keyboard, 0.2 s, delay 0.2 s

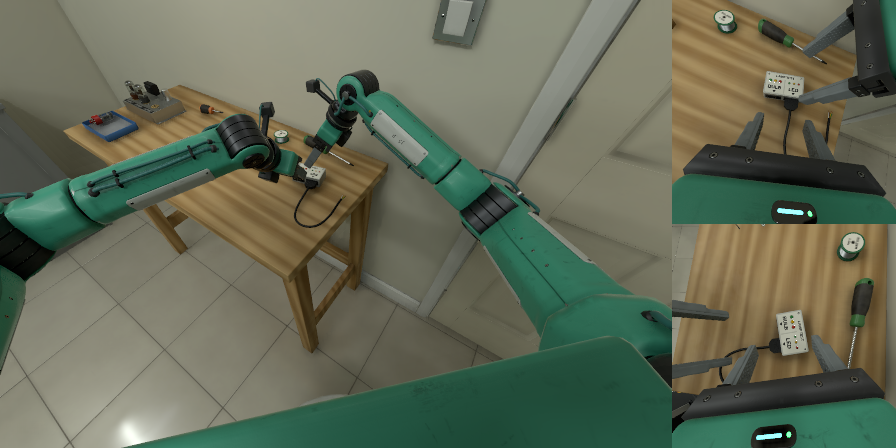R -54 421 614, -48 86 17, 33 0 94, 79. L -114 422 538, 23 77 59, 94 -1 -35, 58. Camera 529, 0 76 65, 100 0 0

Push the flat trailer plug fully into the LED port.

R> d8 r7 s8 L> a1 r1 s1
